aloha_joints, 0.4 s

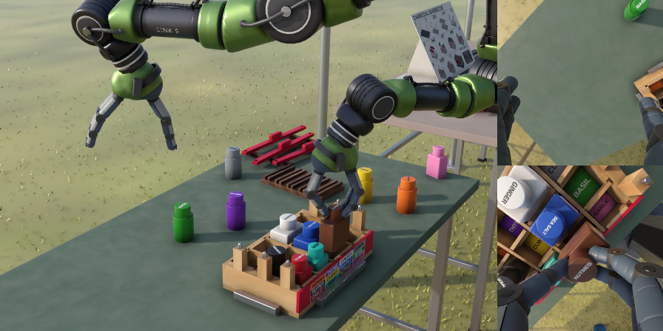R joints -40 -15 114 -13 -63 -158, 362 -15 929, -3 -1 -100, -94 -35 3, 20, tips 0 -18 144, 12 18 146, -12 19 146. L joints -8 61 30 20 -115 32, 736 89 1092, 17 -2 -99, -92 -36 -15, 126, tips 0 75 145, 12 -74 147, -12 -74 147. Torso joints 769. Base. Camera 310 1200 1529, 17 -91 -39, -98 -18 -1
[-0.148, 1.056, 0.523, 0.354, -2.012, 0.562, 1.00, 0.000, 0.075, 0.145, 0.012, -0.074, 0.147, -0.012, -0.074, 0.147, -0.695, -0.253, 1.983, -0.233, -1.101, -2.760, 0.16, 0.000, -0.018, 0.144, 0.012, 0.018, 0.146, -0.012, 0.019, 0.146, 0.769, 0.000, 0.000, 0.000]

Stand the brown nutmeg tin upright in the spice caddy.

[-0.148, 1.056, 0.523, 0.354, -2.012, 0.562, 1.00, 0.000, 0.075, 0.145, 0.012, -0.074, 0.147, -0.012, -0.074, 0.147, -0.700, -0.256, 1.935, -0.260, -1.054, -2.722, 0.04, 0.000, 0.000, 0.136, 0.012, 0.000, 0.140, -0.012, 0.002, 0.140, 0.769, 0.000, 0.000, 0.000]
